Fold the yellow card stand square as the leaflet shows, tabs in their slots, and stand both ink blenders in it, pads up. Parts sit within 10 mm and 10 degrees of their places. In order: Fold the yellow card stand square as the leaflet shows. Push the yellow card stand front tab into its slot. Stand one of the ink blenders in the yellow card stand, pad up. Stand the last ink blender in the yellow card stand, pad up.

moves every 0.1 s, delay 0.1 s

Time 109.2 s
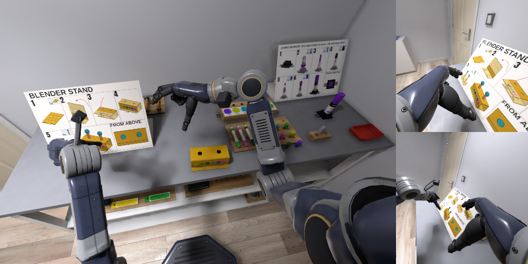C551 R480580337442580484425454548096t515488623i523605624m507606625r490540566l479539560e559615299 L398611331484575564599511512096t516512623i524394624m506394625r490460566l479461560e444630244 E489551

R497489499499493504500 L486497499500483493500
R499494499 L493498499500491496500
R500498499500499501500 L498499499500497499500
R500499498
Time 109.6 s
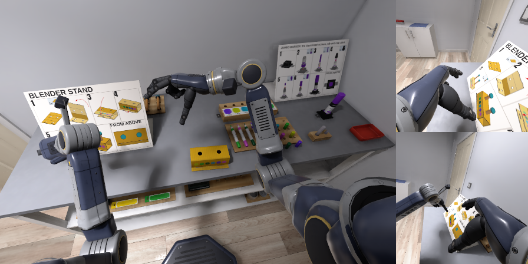C551 R478575336440577477422451540096t515488623i523605624m507606625r490540566l479539560e558611303 L392611331475577559592500538096t516512623i524394624m506394625r490460566l479461560e442627256 E489551

hold
hold
hold
hold
R500500498 L501499499
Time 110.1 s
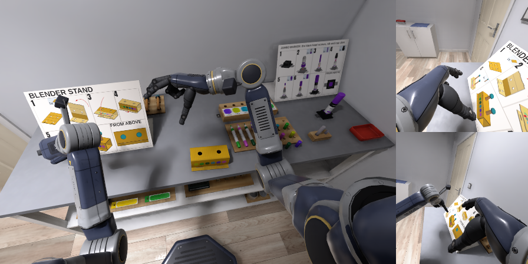C551 R478575336440576477422450539096t515488623i523605624m507606625r490540566l479539560e558611303 L391611331475577559592500539096t516512623i524394624m506394625r490460566l479461560e441627257 E489551

hold
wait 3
E508499
E531497
E563494
